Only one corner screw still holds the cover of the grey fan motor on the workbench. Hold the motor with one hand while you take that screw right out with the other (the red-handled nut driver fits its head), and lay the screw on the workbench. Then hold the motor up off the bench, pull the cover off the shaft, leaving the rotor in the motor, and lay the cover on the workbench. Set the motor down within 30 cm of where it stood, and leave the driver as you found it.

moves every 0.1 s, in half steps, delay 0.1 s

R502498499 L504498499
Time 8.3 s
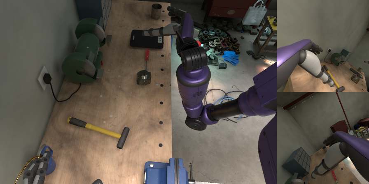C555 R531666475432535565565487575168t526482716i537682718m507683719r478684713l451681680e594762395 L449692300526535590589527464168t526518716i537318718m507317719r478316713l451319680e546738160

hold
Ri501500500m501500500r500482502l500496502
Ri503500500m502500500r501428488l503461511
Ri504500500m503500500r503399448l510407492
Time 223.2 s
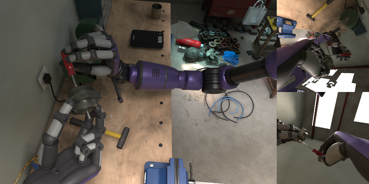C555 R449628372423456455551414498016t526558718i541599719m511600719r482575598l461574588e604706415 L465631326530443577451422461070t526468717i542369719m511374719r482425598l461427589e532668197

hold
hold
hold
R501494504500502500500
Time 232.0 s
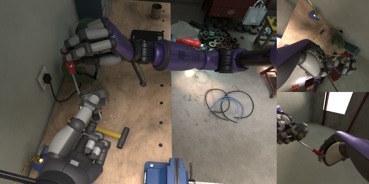C555 R450626372409491459519404480016t526558717i541599719m511600719r482575598l461574588e621699436 L471633328536488593510402483070t526468717i542369719m511374718r482425598l461427589e528661177

R499510498485490529500 L487494499528514449500
R498510499485492529500 L489498499528514449500
R496508499487492528500 L491500496527514447500
R497504497488492526500 L491500496523512453500
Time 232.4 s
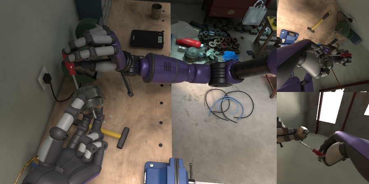C555 R450627372417465455542410493016t526558717i541599719m511600719r482575598l461574588e610705421 L467631327535457583469411467070t527468717i542369719m511374718r482425598l461427589e530666189

R497504497491492519500 L496502499519510462500
R499500496494496510500 L500496500515506477500
hold
hold
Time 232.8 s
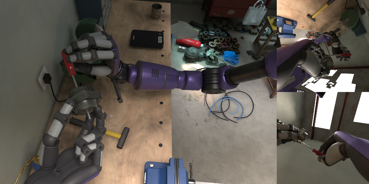C555 R449628372423455454551414499016t526558717i541599719m511600719r482575598l461574588e603706414 L465631326529443577450422461070t527468717i542369719m511374718r482425598l461427589e532669196

Lt504450487
hold
hold
R502498501
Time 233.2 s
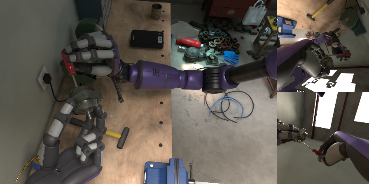C555 R449628372423456454550414498016t526558717i541599719m511600719r482575598l461574588e604705415 L466631326529443577451422461070t527468717i542369719m511374718r482425598l461427589e532669195

L504494501
L505494503500500500500
hold
hold
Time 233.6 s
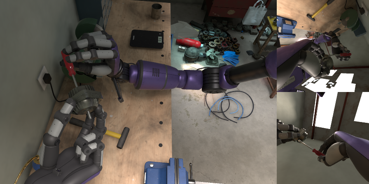C555 R449628372423456454550414498016t526558717i541599719m511600719r482575598l461574588e604705415 L466631327529444577451422461070t527468717i542369719m511374718r482425598l461427589e532669195

hold
R502494506
R499492511501502498500
R497492513503502495500
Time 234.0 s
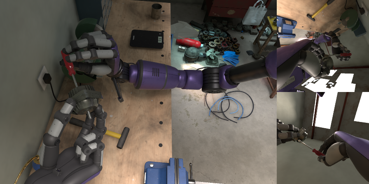C555 R449627373423456454550413498016t526558717i541599719m511600719r482575598l461574588e604705415 L466631327529444577451422461070t527468717i542369719m511374718r482425598l461427589e532669195

R501492512504504493500 L506494500499500502500
R503492510508506483500 L511492501492494519500
R505492505512508476500 L515488500485488537500
R511486501513510472500 L519486501478484551500t503451487
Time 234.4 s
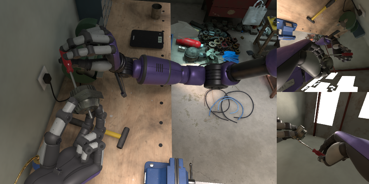C555 R447627375416469455539408491016t526558717i541599719m511600719r482575598l461574588e610703424 L467631327533452581464414464070t527467717i542369719m511373718r482425598l461427589e532668191

R512484497514512467500 L519486503474484557500
R510484497516512467500 L518490504472482557500
R508486500516510467500 L518492504474482557500
R508484498516510467500 L520496505474484557500
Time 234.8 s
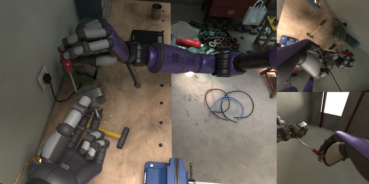C555 R447626374409494459516403480016t526558717i541599719m511600719r482575598l461574588e619699435 L470632329536479591502403477070t525467717i542369719m511373718r482425598l461427589e529664182

R507484496517510469500 L518494506474484557500
R505482497517510469500 L518498506474484557500
R505482497515510469500 L518500506475484554500
R506482498515510469500 L517504508476484552500
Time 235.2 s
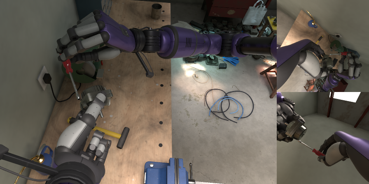C555 R447625374408525469485406468016t526558717i541599719m511600719r482575598l461574588e622677459 L473635331523515596550413501070t524467717i542369719m511373718r482425598l461427589e526656170

R506484498515508471500 L515502509478486549500e484466496
R504484499514506474500e456376559 L514506507479488545500
R502486499512506474500e453394539 L512506505480488541500
R501488498512504474500e449408526 L510508506481488538500
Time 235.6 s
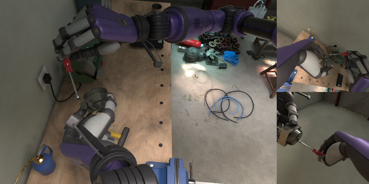C555 R446625374414547479463415461016t526558717i541599719m511600719r482575598l461574588e617653473 L474638332503535594576438521070t524467717i542369719m511373718r482425598l461427589e523649169

R503486495512502476500e446420514 L508506508483490538500t507451487
R501484496513502478500e443436503 L508508508483490536500
R498484494513502478500e435454490 L508508506483490536500
R498484492514502476500e424468479 L507508504482488540500
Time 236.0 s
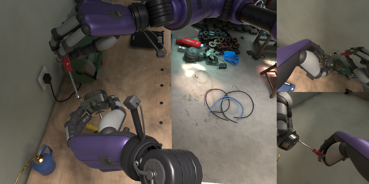C555 R446624373422561486449426456016t526558717i541599719m511600719r482575598l461574588e611641475 L473640333486544589587463532070t524467717i542369719m511373718r482425598l461427589e522647171

R497482488516502475500e416470473 L505512505480488542500
R497478488518504475500 L504512507479486545500
R498478486522506474500 L502514506478484549500e495496536
R500476485524510473500 L502516506476484552500e496496538
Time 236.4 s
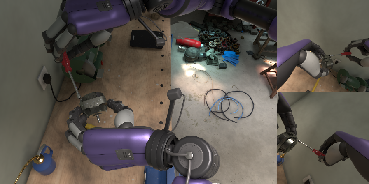C555 R445623372438579499433447449016t526558717i541599719m511600719r482575598l461574588e593629471 L472644333458547577589505545070t524467717i542369719m511373718r482425598l461427589e520644180

R502476485524512473500 L497516503477482554500t508450487e496494540
R502478485524516473500 L495516503475482554500e495490545
R503480487524518473500 L494516502475482554500
R505482488524520473500 L492514502475484554500e512532536
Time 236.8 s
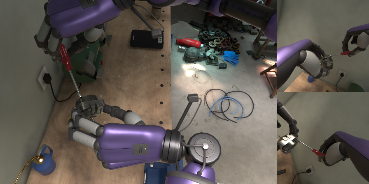C555 R446620371455588517420468449016t526558717i541599719m511600719r482575598l461574588e578621463 L469646333434538564574543551070t525468717i542369719m511373718r482425598l461427589e519642187

R506484490522524474500 L489512499475484554500e528570526
R508486490519524476500 L489512497478484551500e535586516
R506488492515520479500 L493510498485488543500e529566509
R507492496511514487500 L498506499489492530500e521544503
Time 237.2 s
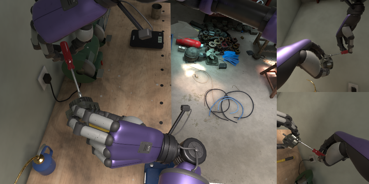C555 R448618371479591536408494462016t526558717i541599719m511600719r482575598l461574588e557607446 L465648331414516548541579546070t525468717i542370719m511374718r482425598l461427589e525655195

L499500498
R506498498502502499500 L504498499501500502500
R504498501501500502500
R502498499501498502500
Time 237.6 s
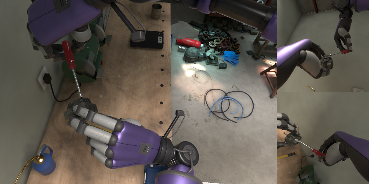C555 R449618371483590539406498465016t526558717i541599719m511600719r482575598l461574588e555605443 L465648331412512546535582545070t525468717i542369719m511374718r482425598l461427589e526658195

hold
R504496499
hold
hold
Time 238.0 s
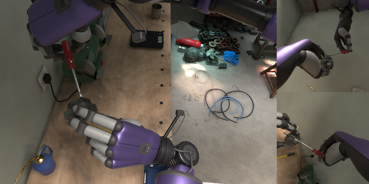C555 R448618371482590539407497464016t526558717i541599719m511600719r482575598l461574588e555605444 L465648331412512547535582545070t525468717i542369719m511374718r482425598l461427589e526658195

R506494498 L504494499
R506494498 L504494499501500502500
hold
Rt507546482i496476490m499482492 L504496501
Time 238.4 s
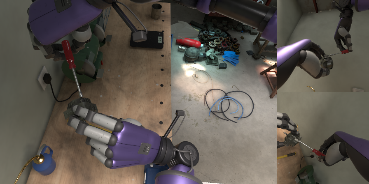C555 R449617371482590539407497464016t526558717i541599719m511600719r482575598l461574588e555605444 L465648331412512547535582545070t525468717i542370719m511374718r482425598l461427589e526658195

hold
hold
R507496494
R510496489500502500500
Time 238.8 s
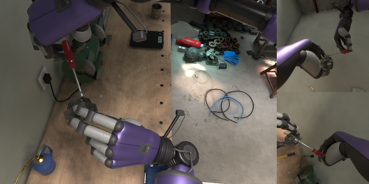C555 R449617371482590539407497464016t526558718i542599719m511600719r482575598l461574588e555605444 L465648331412512547535582545070t525468717i542369719m511374718r482425598l461427589e526658195

R509496487499502502500
R508498490499500502500
R507504494499498502500
R503508497499498504500
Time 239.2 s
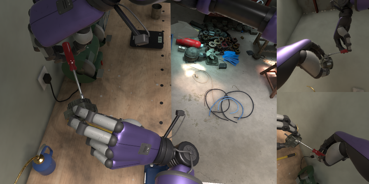C555 R450617369481590539406496465016t526558718i542599719m511600719r482575598l461574588e555605443 L465648331412512546535582546070t525468717i542370719m511374718r482425598l461427589e526658195

R502510499497498505500
R501510498497496503500 L503494503
R502510499492494502500
R501512504485494500500
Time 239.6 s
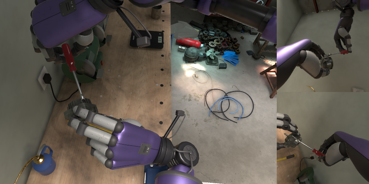C555 R449620369478591536408492462016t526558717i542598719m511601720r482575598l461574588e558608446 L465648331412512546535582546070t525468717i542370719m511374718r482425598l461427589e526658195

R500516506479492499500
R498520507477492500500
R499518504480492503500
R504512501486494508500
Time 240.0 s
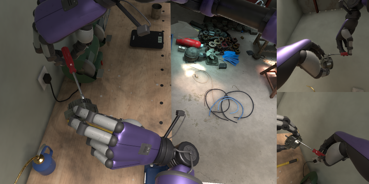C555 R447623371477595523409487460016t526558717i542599719m511601720r482575598l461574588e562613451 L465648331412511547535582546070t525468717i542370719m511374718r482425598l461427589e526658195

R510504497490494511500 L505492503504504493500t508449486m499521493
R514500496491494515500 L509488504509508479500
R514500498489494521500t509546481 L514484505514510465500e504508484
R514502498487492528500 L514482505519514454500e504508482
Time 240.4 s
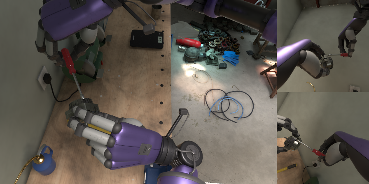C555 R447624371467593514413476457016t526558717i542599719m511601719r482575598l461574588e569619457 L466648331416518551545575548070t525468717i541370719m510374718r482425598l461427589e527659194

R515504502485490531500 L516482506523516446500e505512478
R515506502485490531500 L516480504523516446500e507514480
R515506500485490531500 L513478503524516448500e507512480
R515508500483490531500 L511476501524516448500e505510480
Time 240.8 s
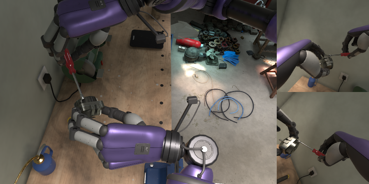C555 R448624371443582502426450455016t526558717i542599719m511601719r482575598l461574588e589630469 L469647332437541566578537551070t525468717i541369719m510374718r482425598l461427589e528662189

R515508500483490531500 L510476499524516448500e505508480
R513508503485490531500 L510474499524518448500e505506480
R513508501487490528500e551538511 L506476498523516453500e504506482
R510510499486490526500e540540504 L505476497521516455500e502506485
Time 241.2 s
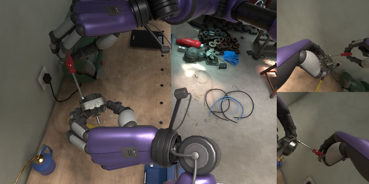C555 R449624371426567490443430457016t526558717i542599719m511601719r482575598l461574588e606638475 L472644333465548580590494544070t526468717i541369719m510374718r482425598l461427589e529665185

R510510499486490526500e531558492 L503478497520514458500e503506487
R510512499488492524500e522574480 L501478498520514459500e504506491
R508512500488494524500e515586469 L501480498520514459500e504506493
R508512498486492526500e512596458 L499480496522514457500e502502493
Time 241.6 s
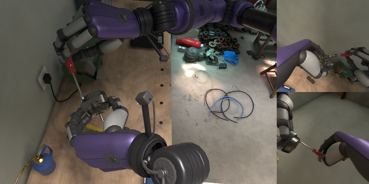C555 R449624372416550479461417460016t526558717i542599719m511601719r482575598l461574588e617651474 L474641333489544589585458531070t526468717i541369719m510374718r482425598l461427589e530666184

R508512498487492528500e508608446 L497480495523516453500e490478472
R508514498487492528500e504620431 L495480495524518450500e478454448
R506516498487492530500 L492478492526518450500e482462457
R505514497485492531500 L489478490526518450500t507450487e487470466
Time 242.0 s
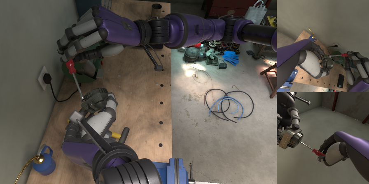C555 R449624372409528469483407467016t526558717i542599719m511600719r482575598l461574588e623674462 L474638332513528595564425513070t526468717i541369719m510374718r482425598l461427589e528660176

R505514497483492531500 L490480492526518450500e494486487
R504514499483492531500e477598396 L488480493526516450500e501504512
R503516497485492531500e469584399 L488486493527516447500
R503514495485492529500e458568405 L488490495527516447500
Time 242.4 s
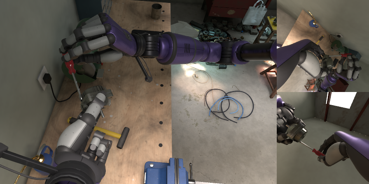C555 R450625372408502462508403476016t527558717i542599719m511600719r482575598l461574588e623694443 L472634330531502595529405492070t526468717i541369719m510374718r482425598l461427589e528661176

R501512496485490529500e449552410 L486492495528516449500
R501510496485490529500 L487492497528516449500
R501510496485490529500 L487494499528516449500
R501510496487490528500 L489496499528514449500t505450487
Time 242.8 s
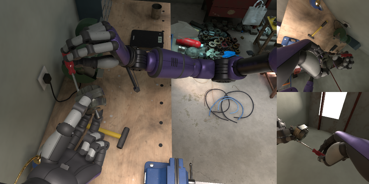C555 R450626373413477457531406488016t526558717i542599719m511600719r482575598l461574588e616705426 L469632328537471588487404474070t527468717i541369719m510374718r482425598l461427589e530665186

R498510494487490528500t510546482m498481491 L491498498528514449500
R498506494488490524500 L494498500526512456500
R500504494491492519500 L496498501520508466500
R502500493496496509500 L501496502513504480500
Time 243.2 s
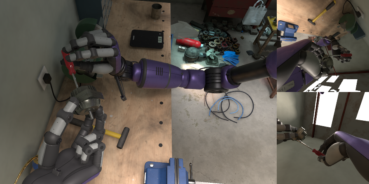C555 R450627373422456455550413499016t526558718i542599719m510600719r482575598l461574588e604706414 L466631326530447579454419463070t526468717i541369719m510374718r482425598l461427589e533669196

hold
hold
Lt504450487
hold
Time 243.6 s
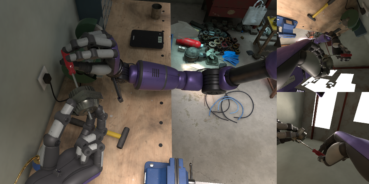C555 R450627372423455455551414499016t526558717i542599719m510600719r482575598l461574588e603706414 L466631326529444578451422462070t526468717i541369719m510374718r482425598l461427589e533670197

R502498499
R502494506501500498500
R501492510502502493500
R501492512504502491500 L505490503501500504500
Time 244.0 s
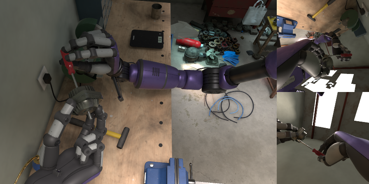C555 R449627373422458454548412498016t527558718i542599719m510600719r482575598l461574588e604705416 L466631326529444578451422462070t526468717i542369719m510374718r482425598l461427589e533670197

R503492510506504484500 L509490502494496518500
R503492505510508477500 L513488501484488535500
R508488500513510472500 L519486501478484549500
R512484497515510469500 L521484503475482554500
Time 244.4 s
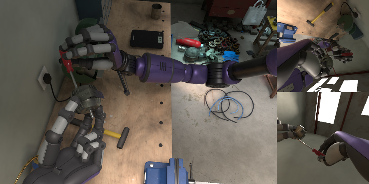C555 R447627375415472455536407491016t528558718i542599719m510600719r482575598l461574588e610704423 L467631327534455583468412465070t526468717i542369719m510374718r482425598l461427589e532669194

R510484497516512467500 L522490505474482557500
R506486500516512467500 L520494505474484557500
R508484500517510469500 L520494505474484557500
R508482498517510469500 L520494505474484557500
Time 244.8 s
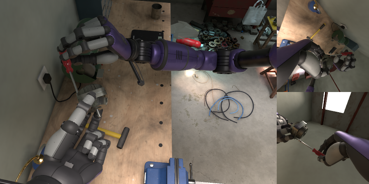C555 R447626374408504461506403477016t528558718i542599719m510600719r482575598l461574588e622693444 L471633330534491594518403484070t525467717i542369719m510373718r482425598l461427589e529663179

R507482496516510467500t508546481i494475489m500482491 L520496507474484557500
R505482497514510467500 L519500509475484554500
R503482497515510469500 L517504508476484552500
R503484497515508471500e459376573 L517506508478486549500
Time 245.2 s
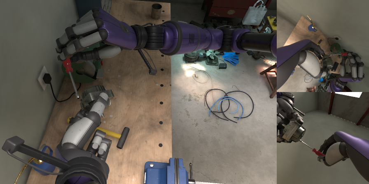C555 R447625373409531471479408467016t528558717i541600719m511600719r482575598l461574588e621671463 L473636331519521596558418507070t525467717i542369719m510373718r482425598l461427589e526657172

R504484499514506474500e455380557 L514504507479488545500
R504486499514506474500e454390543 L512506507480488542500
R502486499514504474500e449406528 L512506507482488542500
R501486496514502476500e444420515 L512508507482490540500
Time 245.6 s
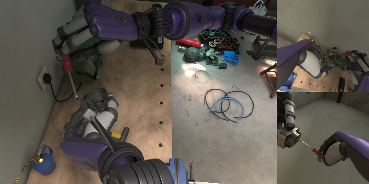C555 R447624373415549480461417461015t528558717i541600719m511600719r482575598l461574588e617654472 L474638332501537593578442522070t524467717i542369719m510373718r482425598l461427589e525653171

R498486494512502476500t506546482e439434504 L510508508483490536500
R498484494513502478500e433454491 L508508508483488536500
R498482492515502477500e424468479 L506510507482488540500e493488520
R497482490516502475500e416468471 L506512507480488542500e494490522
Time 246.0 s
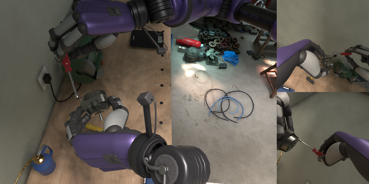C555 R446624373426566488445430455015t528558718i541600719m511600719r482575598l461574588e608640475 L473641333480546587589471536070t524467717i542369719m510373718r482425598l461427589e523650175

R496478486518504475500e406462465 L503512505479486545500e495492526
R498478486522508474500 L503516505478484549500e496496532
R500476485524510473500 L502518506476484552500e497496534
R500476485524512473500 L500516506475484554500e495492536
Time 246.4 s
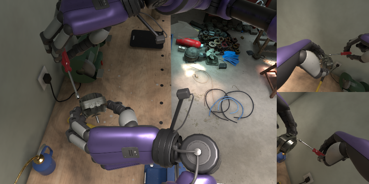C555 R445621372443582505428453448015t528558718i541600719m511600719r482575598l461574588e587628468 L471645333450546573586517548070t524468717i542369719m510373718r482425598l461427589e521647183

R502480485523516471500 L497516503475482554500e494486539
R503480487524518473500 L494516502477482554500e496490538
R505480488524522473500 L490514501477484554500e507516533
R508484490522524474500 L490514501475484554500e523556523
